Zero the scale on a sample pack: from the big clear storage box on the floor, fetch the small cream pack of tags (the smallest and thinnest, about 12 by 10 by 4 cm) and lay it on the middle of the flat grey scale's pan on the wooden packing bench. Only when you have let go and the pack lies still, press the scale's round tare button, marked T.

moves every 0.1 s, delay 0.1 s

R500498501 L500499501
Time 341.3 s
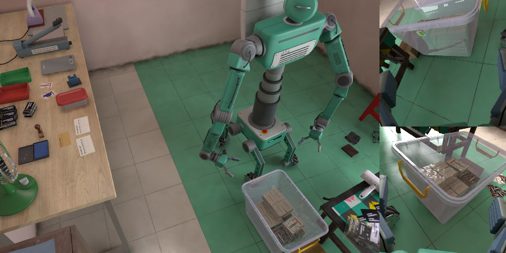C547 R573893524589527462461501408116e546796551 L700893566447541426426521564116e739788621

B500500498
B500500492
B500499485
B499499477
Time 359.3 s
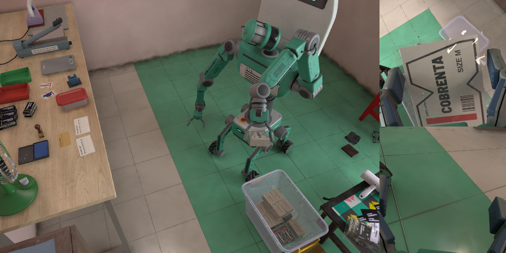C547 R512947665483527405402501517116e532851698 L576752465499569427400500502100e635687560

hold
hold
B501499498
B505497494
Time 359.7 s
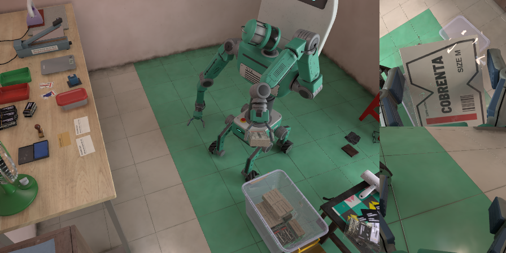C547 R512947666483527405402501518116e532851698 L576752465498569427400500502100e635687560

B511495488
B517492481
B523489474
B529486468
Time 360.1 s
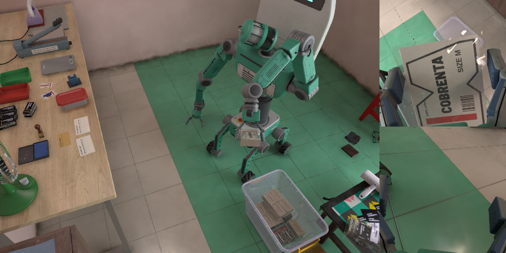C547 R507947670478527406403501523116e528851701 L560752465494569427400500508100e623687558

B534483463
B538480457
B542478452
B546476447
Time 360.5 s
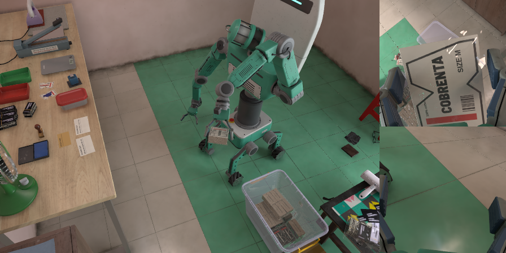C547 R494947680466527410407501536116e520851709 L520752471485569429402500521100e595687554

B550474443
B553472439
B556470436
B559468433
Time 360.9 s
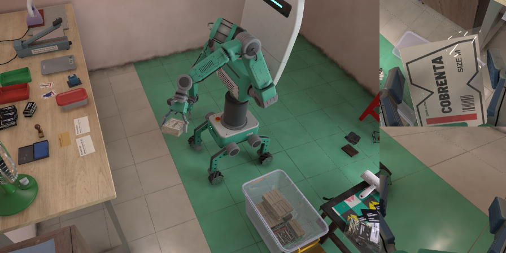C547 R479947698450527418415501552116e510851722 L466752488472569433408500538100e556687556

B561467430
B562466429
B563466428
B563466428
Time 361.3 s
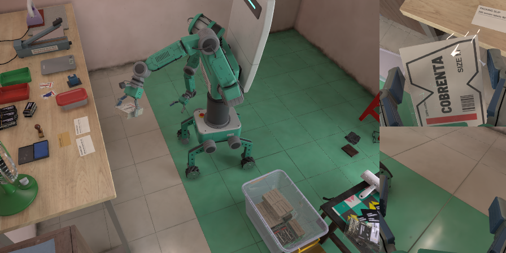C547 R466947723433527431428501570116e501851739 L408752520458569441418500558100e510687567

B562466428
B562466428
B561466429
B560467432
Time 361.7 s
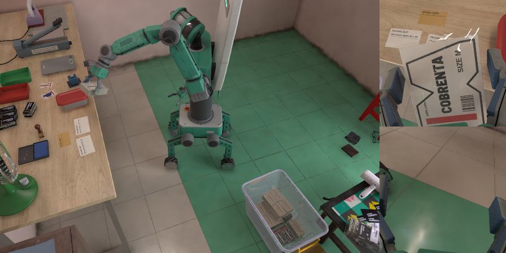C547 R459947749420527447445501584116e497851758 L357752565446569451433500574100e467687588

B557469435
L502497501500501501500 B554471437
B551473441
B548475446
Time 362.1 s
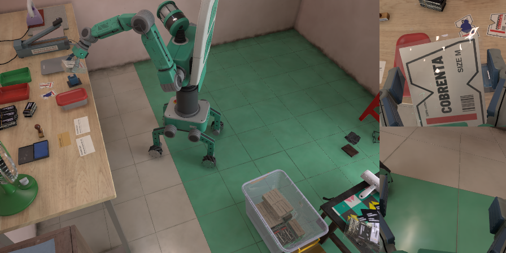C547 R458947774411527464462501593116e496851775 L322752613437568463449500586100e435687614

B544477450
B540480454
B535482460
B530485466
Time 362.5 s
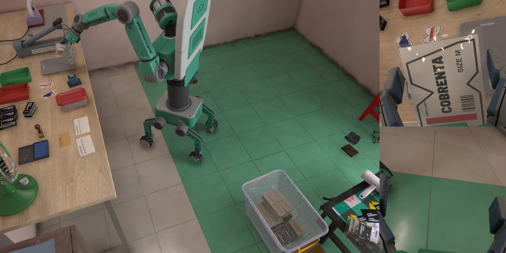C547 R460947792407527477476501597116e498851787 L303752652432568472462500592100e414687637

B525488472
B520491478
B514493484
B508496491
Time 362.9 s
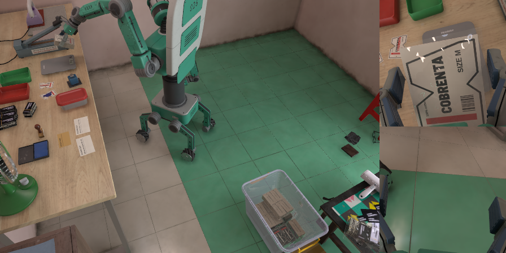C547 R462948800405527483483501598116e499850792 L295752671431568477468500595100e406687647

hold
hold
L490509493502500495500
L479521489504499490500
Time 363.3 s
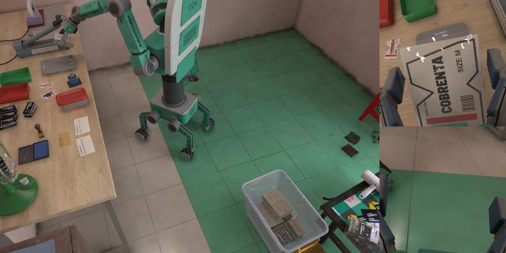C547 R462947801405527484484501599116e499850794 L293753673432570478469500595100e401688648

L471531486505498486500
L469532485506499485500
L469532485506499484500
L469533484506498484500e444537474
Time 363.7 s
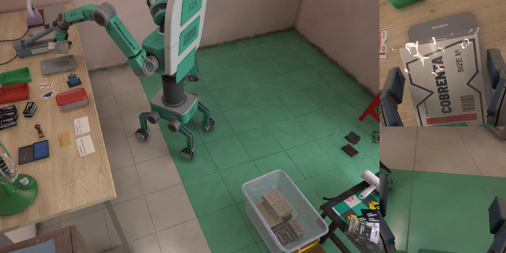C547 R462947801405527484484501599116e499850794 L281766668448584482467500594100e384694640

L472534486506498486500
L477534487505499489500e460538485
L487530493503500494500e473528490
L496526497e486516496
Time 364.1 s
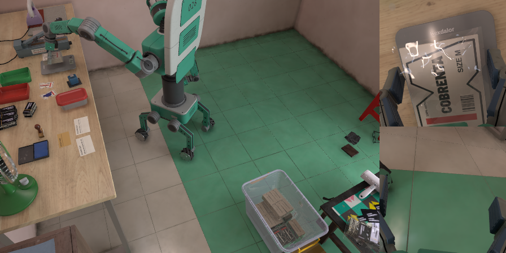C547 R462947801405527484484501599116e500851794 L269784662467594488465500594100e360713630

L502517500e494507501
L502510501e496505502
L501504500e497504502
Le498503501
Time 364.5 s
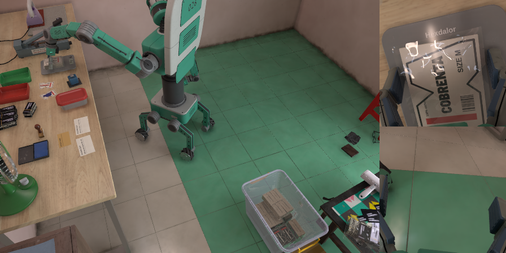C547 R462947801405527484484501599116e499851794 L269790662467594488465500594100e359714630

hold
hold
L501499499500500500516
hold
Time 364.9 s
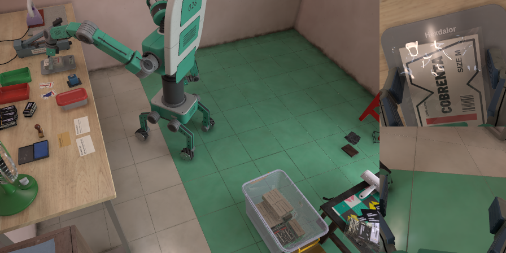C547 R462947801405527484484501599116e499851794 L269790662467594488465500594100e359714630

hold
hold
hold
hold
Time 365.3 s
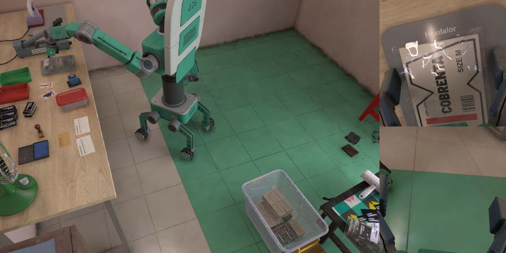C547 R462947801405527484484501599116e499851794 L269790662467594488465500594115e359714630

hold
hold
L501490500
L501476500
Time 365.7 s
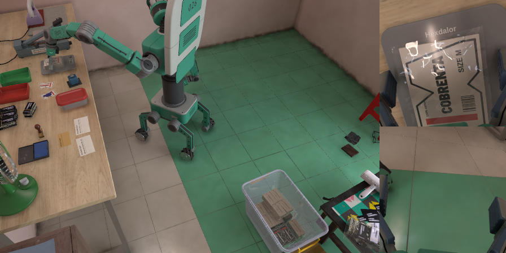C547 R462947801405527484484501599116e499851794 L269789662467594488465500594116e359714630

L504465503499500502460
L510462508498500505460
L518470517497501509460
L526483525495502513500
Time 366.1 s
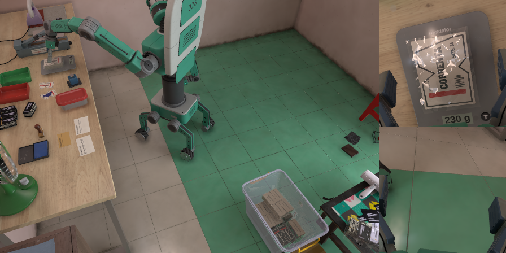C547 R462947801405527484484501599116e499851794 L273775666460590486466499594106e366706631

L530493529494502515460
L532495529495502516460e540477540
L532496529495502516460
L532498530494502515460
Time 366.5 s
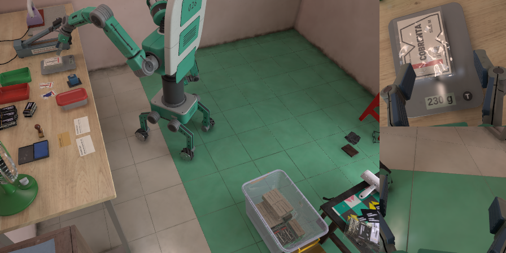C547 R462947801405527484484501599116e499851794 L285773678441579481469499595073e379697642

L525507524495502512460
L515518514497501508460
L507519505499501503500
L502510500e498504506
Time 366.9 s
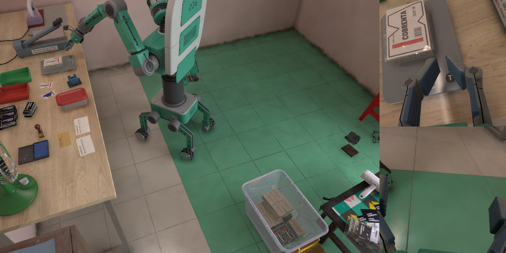C547 R462948801405527484484501599116e499851794 L295779687429567478471501596000e396697664

L501501498501500500500e497501499
Le498500499
hold
L500498499
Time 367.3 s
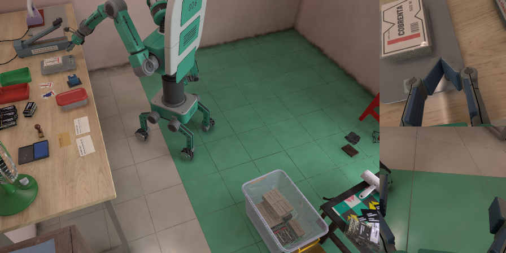C547 R462947801405527484484501599116e499850794 L295780687429567478471500596000e395697663

hold
hold
L500498500
hold
hold
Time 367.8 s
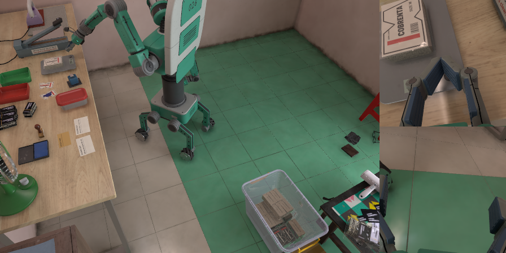C547 R462947801405527484484501599116e499851794 L294779687429567478471500596000e395697663

hold
L500512498e492505501
L500525498e488510505
L500524498e490510507
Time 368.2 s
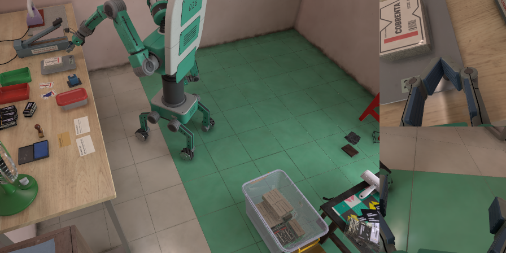C547 R462947801405527484484501599116e499851794 L294785687429567478471500596000e392699664

L501515498e493506505
L501510498e492505502
L500509499e492504500
Le495503500
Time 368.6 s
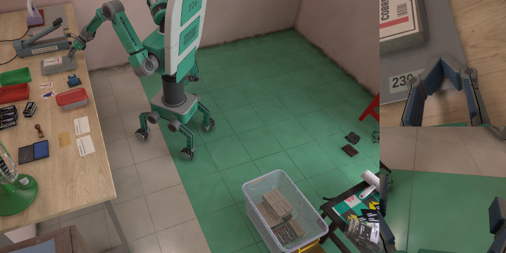C547 R462947801405527484484501599116e499851794 L294791687429567478471500596000e390700665

L501502499
hold
hold
L501486499
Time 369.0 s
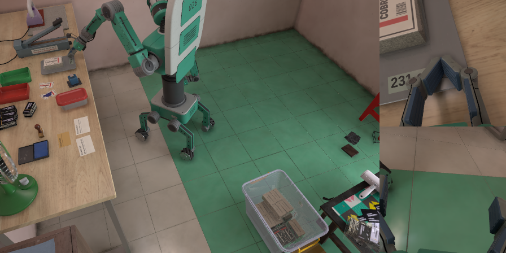C547 R462947801405527484484501599116e499851794 L294791687429567478471500596000e389701665

L503470500500500500540
L512459503500500500540
L522458506500500500540
L529461509500500500540
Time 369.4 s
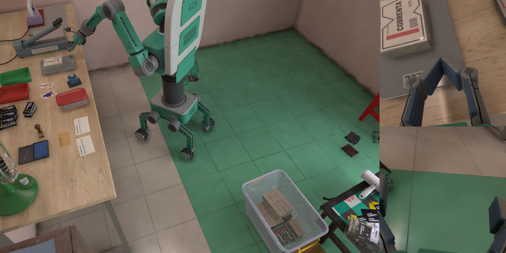C547 R462947801405527484484501599116e499851794 L299776689429567478471500596016e395693657

L533465511500500499540
L531472509500500499540
L525478507500500500540
L514487504500500500540
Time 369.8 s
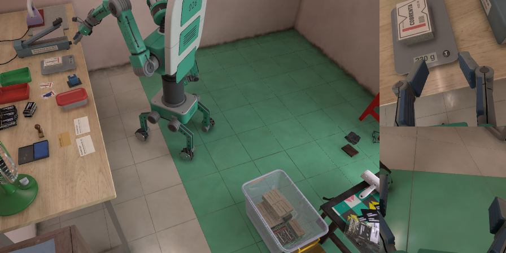C547 R462947801405527484484501599116e499851794 L312763693429567479472500596062e406688653

L504496500500500499540
L500500499501500499533
hold
hold
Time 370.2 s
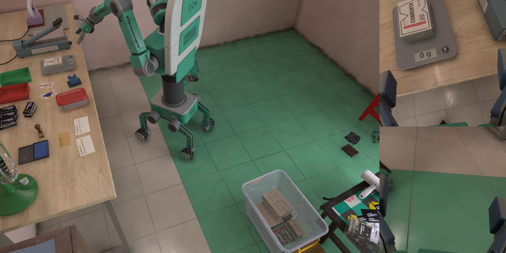C547 R462947801405527484484501599116e499851794 L314762694429567479472500596116e406687652

hold
hold
hold
hold
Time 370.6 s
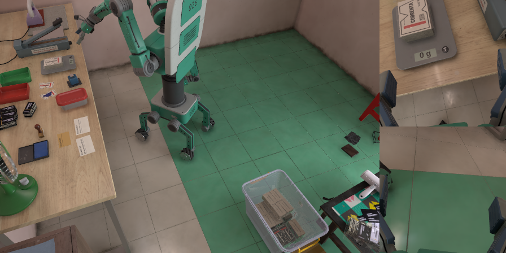C547 R462947801405527484484501599116e499851794 L314762694429567479472500596116e406687652

hold
hold
hold
hold
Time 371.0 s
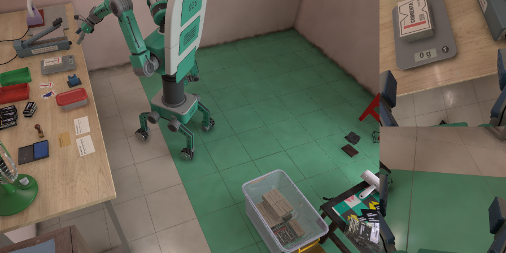C547 R462947801405527484484501599116e499851794 L314762694429567479472500596116e406687652

done
